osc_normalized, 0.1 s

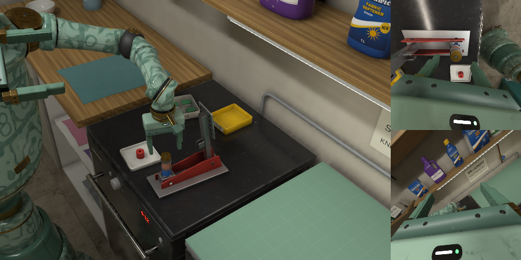R 427 -109 608, 73 68 -8, 62 -70 -37, 110. L 480 219 155, 0 2 -100, -81 -59 -1, 74. Base. Camera 878 -618 973, -26 73 -63, 94 35 1

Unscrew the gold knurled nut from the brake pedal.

[0.000, 0.000, 0.000, 0.000, 0.000, 0.000, -1.00, 0.003, -0.006, -0.047, 0.000, 0.001, -0.017, 0.21, 0.000, 0.000, 0.000]
